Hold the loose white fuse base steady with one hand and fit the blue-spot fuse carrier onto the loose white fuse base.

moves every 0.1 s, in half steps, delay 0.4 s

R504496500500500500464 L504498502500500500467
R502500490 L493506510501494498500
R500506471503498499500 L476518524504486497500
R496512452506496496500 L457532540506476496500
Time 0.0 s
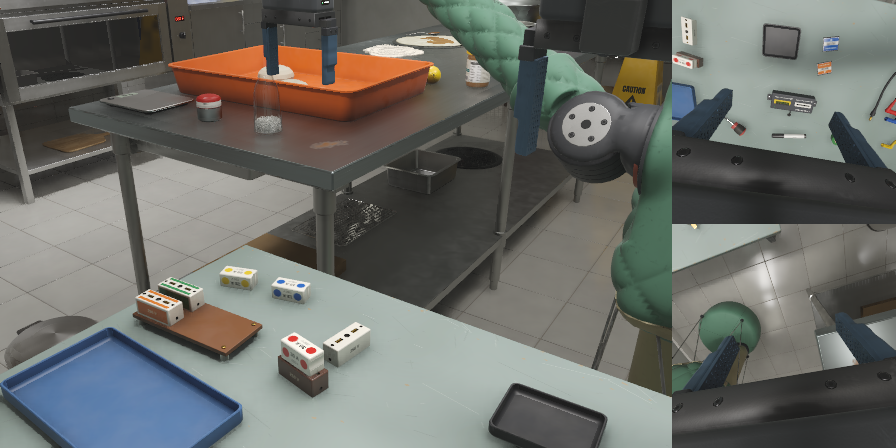C525 R488553493500600500423500564110e550515602 L552542356500600500577500436110e671507317

R496516437507496494500 L446544550508468497500e431506525
R497518430507496494500 L444548553509464495500
R500518429507494494500 L449544553509464495500
R502518428508494493500e449464421 L451544554510462498500
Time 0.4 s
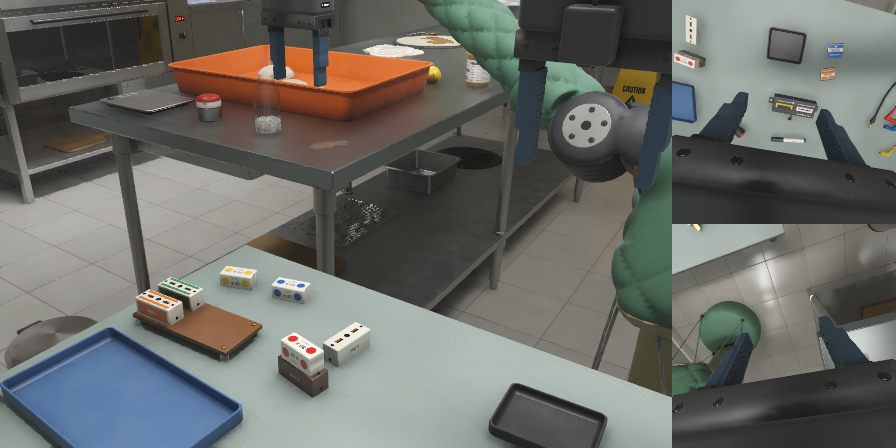C525 R487555488502600502422500563074e545513597 L546547362502600503583500444077e664508319

R502518430508494493500e454460415 L453544549511462501500
R500520429507494494500 L455544545512464499500
R499522431507494494500 L458544542512464499500e447520519
R498524433510494493500 L458544542511462501500
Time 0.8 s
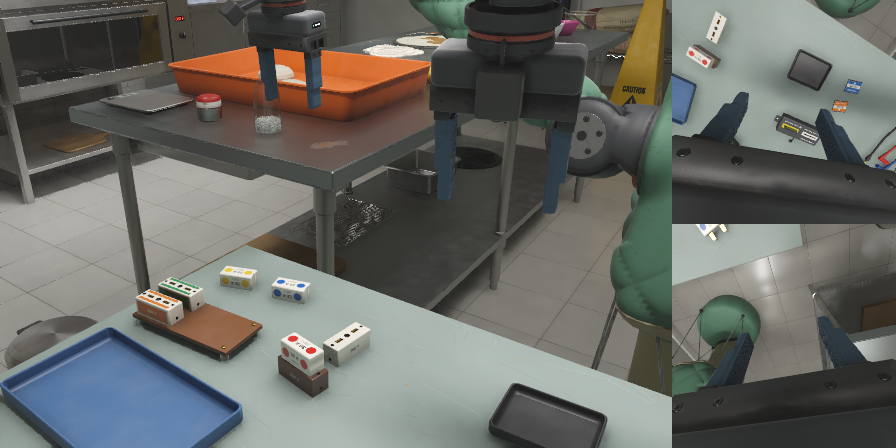C525 R486560472507599509420500560074e534506583 L533557373504599510595499469077e651509324

R499526436510492493500 L463542538510464502500
R500526434510492493500 L466540535510464502500
R500530434512492492500 L469542534510464502500
R501532436512492492500 L471540529512464503500e472518507
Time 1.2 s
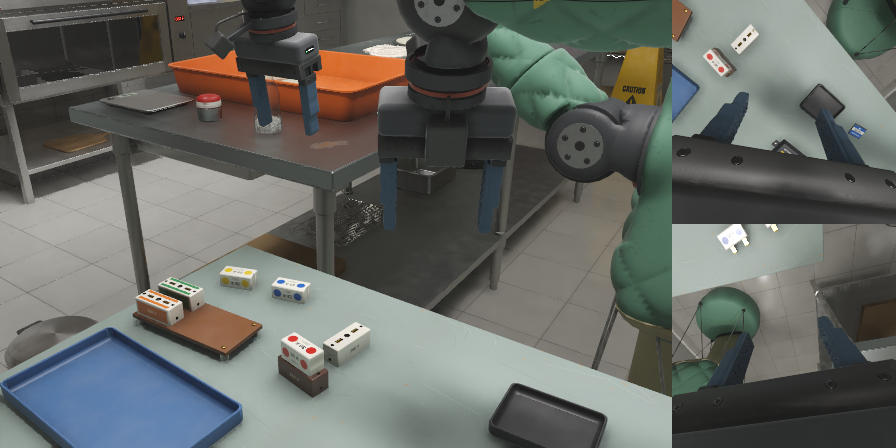C525 R485566457511598517417500556074e527498565 L523568383501598519600500497077e642512328

R500536438512492492500 L474540528512464503500
R500540443515490492500e445520400 L477538527511462505500
R502544448518490491500e443530401 L478540523508462506500
R503550455518490491500e455524397 L482538520508464506500
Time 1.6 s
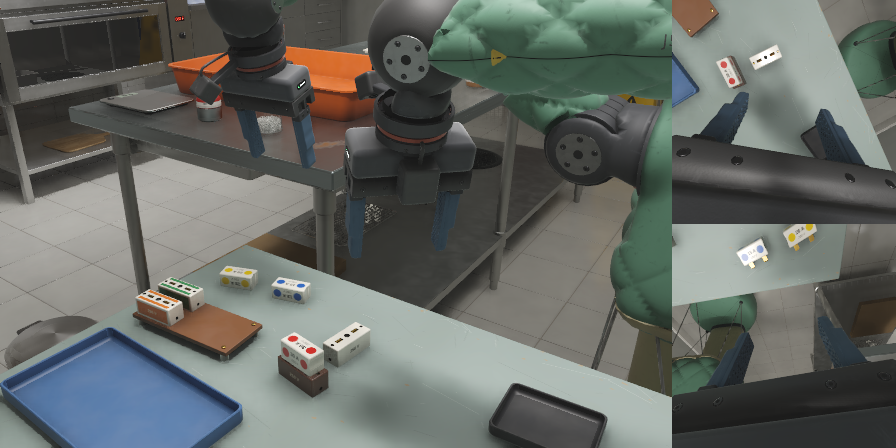C525 R484573443516595526414500551074e520492544 L515578390494596526597500524077e637515329

R506550463519488491500e454536406 L485538517510464507500
R506550477519488491500e452546423 L490534513510466507500
R504546491519490491500e466534431 L491530509508468506500
R506538501516492494500 L496522509506474507500
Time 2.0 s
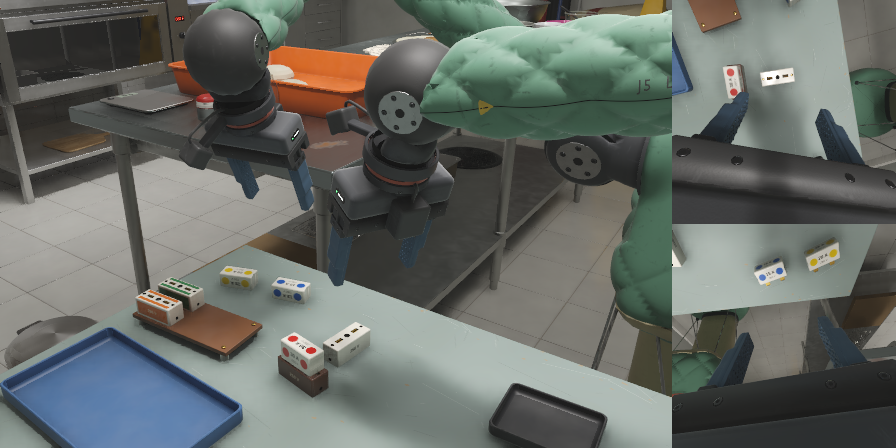C525 R483583431520590540411500545074e511495524 L510587395483594529587500550077e635515330

R509528504511492496500 L499516506504480506500
R506512505505496498500 L501508503501488503500
hold
R502498501
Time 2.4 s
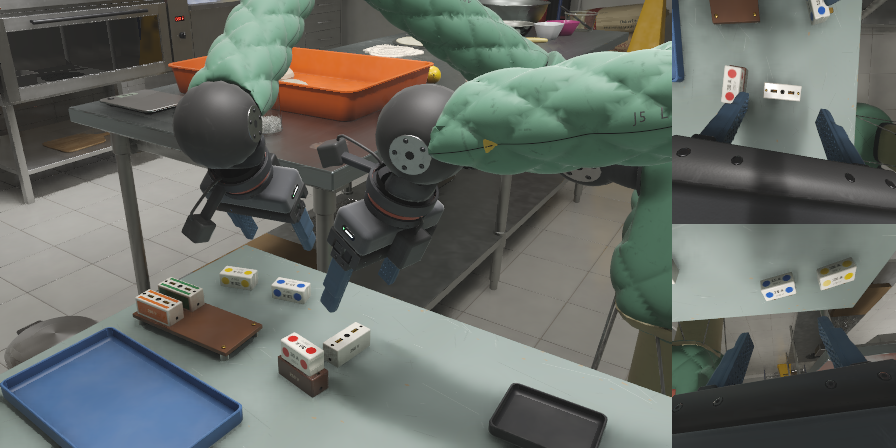C525 R484594428521582554407500537074e505501512 L507595397472591530573500569077e636513331

hold
hold
hold
L504496502
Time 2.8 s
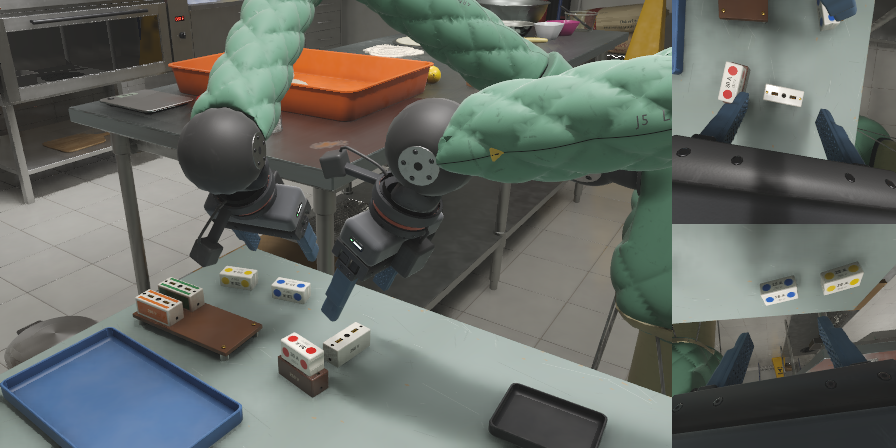C525 R484596428521580556407500536074e505502510 L507596397470591529569500573077e636512332

R504494502 L505494503
hold
R504494500
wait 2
R503512504 L504512502
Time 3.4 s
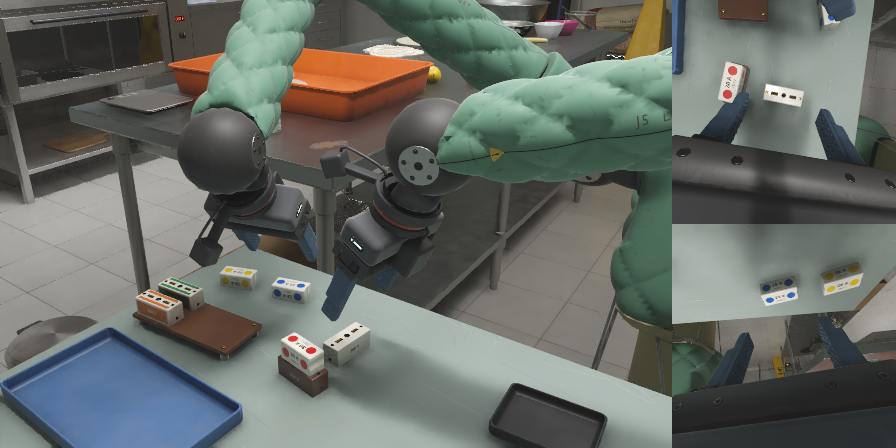C525 R484596428521580556407500536074e505501511 L507596397470591529569500572077e636512332

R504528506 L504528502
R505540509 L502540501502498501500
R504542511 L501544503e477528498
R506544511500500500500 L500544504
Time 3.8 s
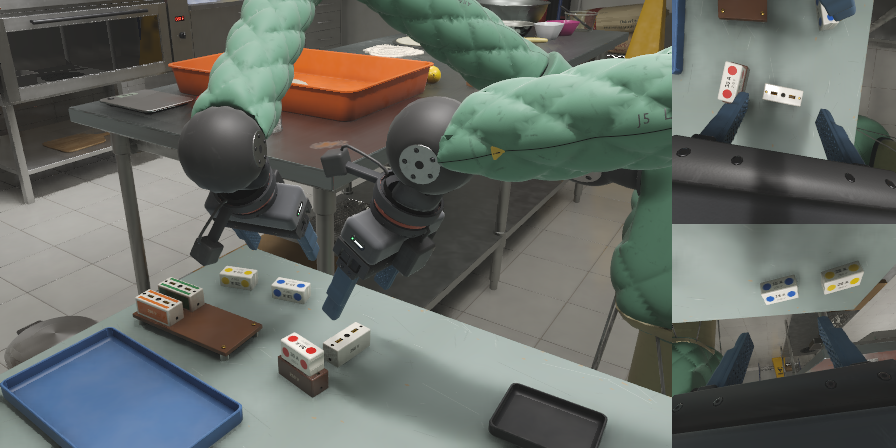C525 R485596428521580556407500536074e505501511 L507596397469591529569500572077e636512332

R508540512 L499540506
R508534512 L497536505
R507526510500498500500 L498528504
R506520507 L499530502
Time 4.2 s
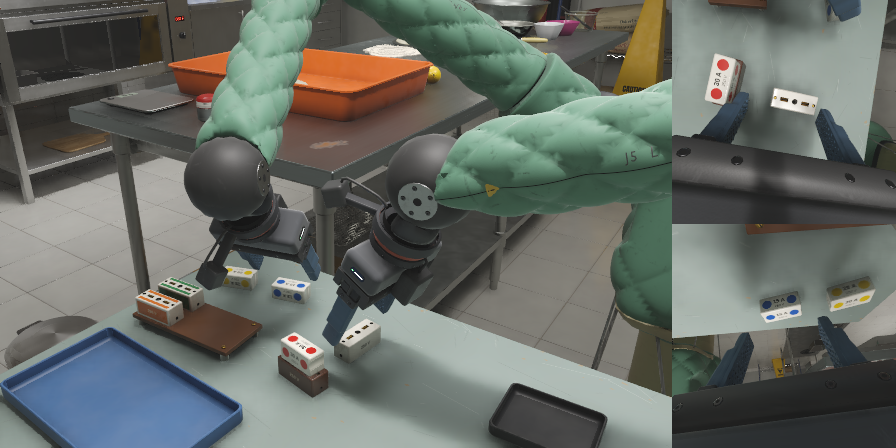C525 R485606431521580556407500536074e502505510 L507607398469591529568500573077e634516331

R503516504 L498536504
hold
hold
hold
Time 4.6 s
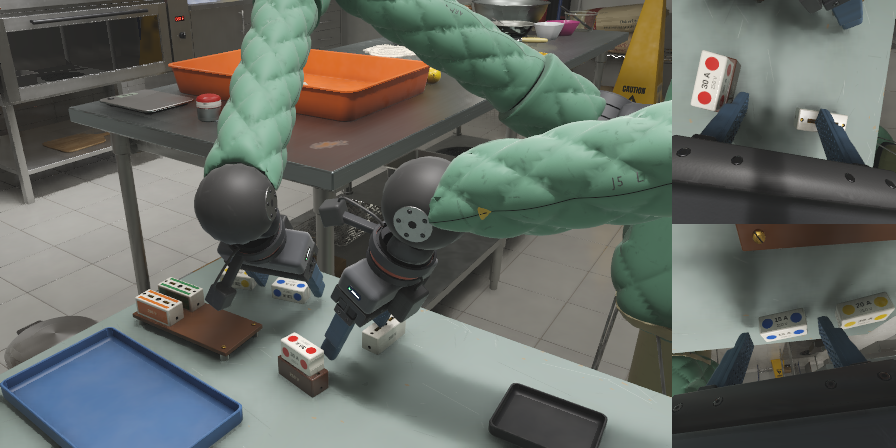C525 R486613433521580556406500535074e500508510 L507610399470590531568498573077e632519330

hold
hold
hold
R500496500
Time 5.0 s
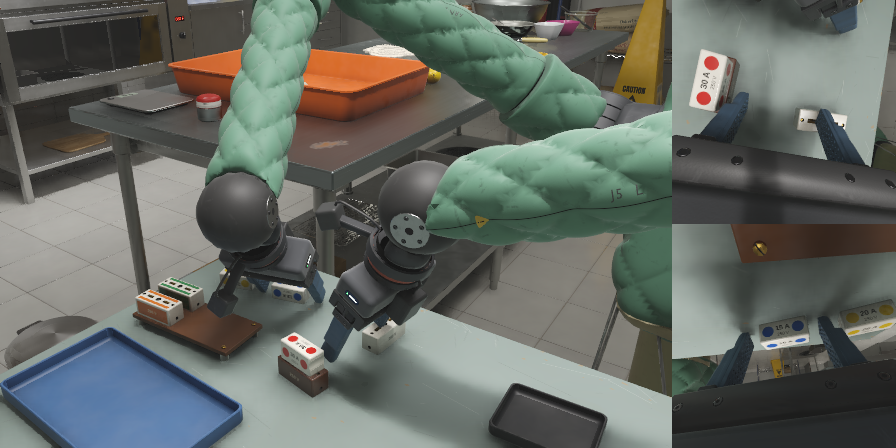C525 R486615433521580556406500535074e500509510 L507610399471590533569496573077e631521330

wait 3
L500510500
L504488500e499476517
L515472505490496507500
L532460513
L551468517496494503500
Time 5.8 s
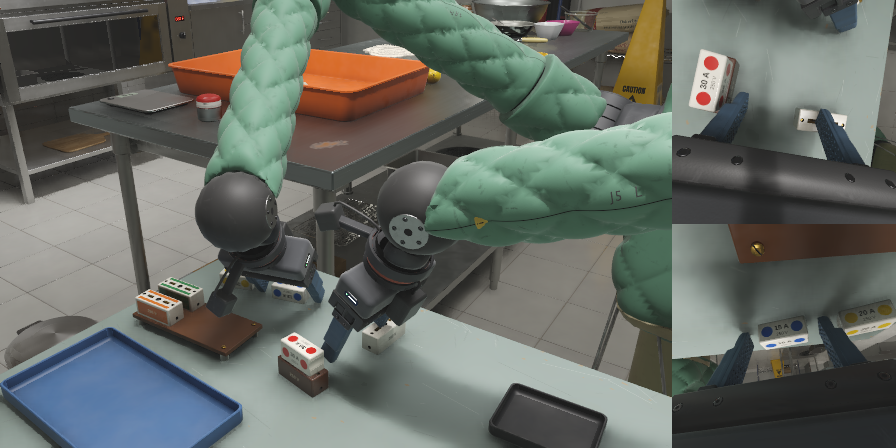C525 R486615433521580556406500535074e500509510 L507610399472590533569495573077e631521330

L561486522499494502500
L545506517500496500500
L524522511500498500500
L506534507e479516503
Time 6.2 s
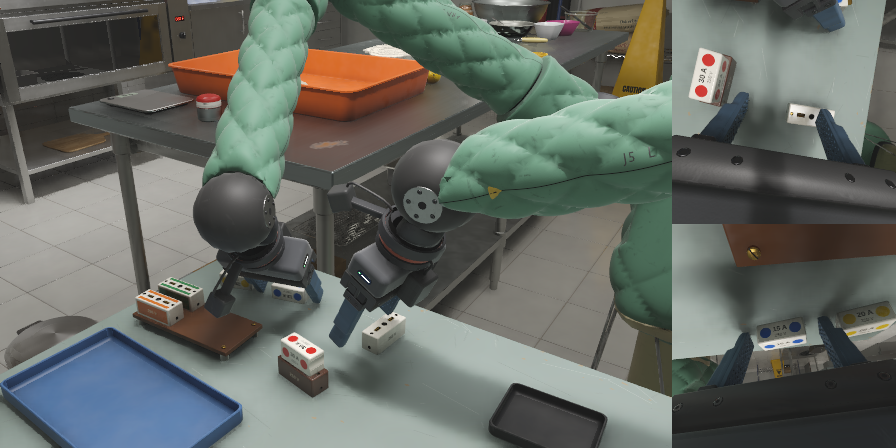C525 R486614433521580556406500535074e500508510 L512605401469591528566500575077e637511332

L497540505
L496532505
L496520503
L500508500
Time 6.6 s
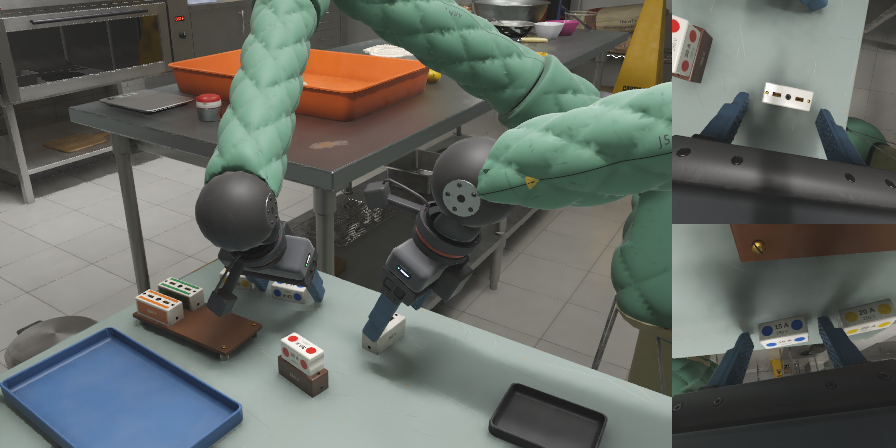C525 R486615433521580556406500535074e500508510 L518609404468591528565500576077e638508333

hold
hold
hold
R502498501500500500460 L502498501500500500460
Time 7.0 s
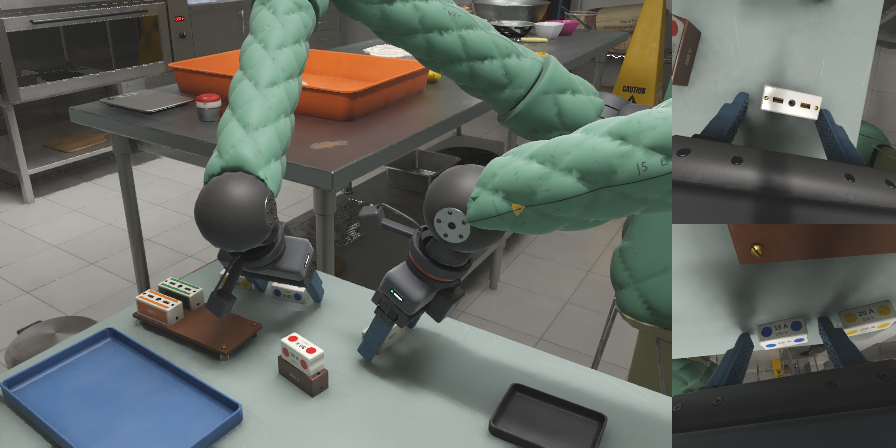C525 R486614433521580556406500535074e500508510 L517615404468591528565500576077e636510334

R502498501500500500460 L502498501500500500460
R502496501500500500460 L502496501500500500460
R503496499500500500460 L502496501500500500490
R504496500500502500490 L504498502500500500490
R504496502500500500490 L504498500500498500490
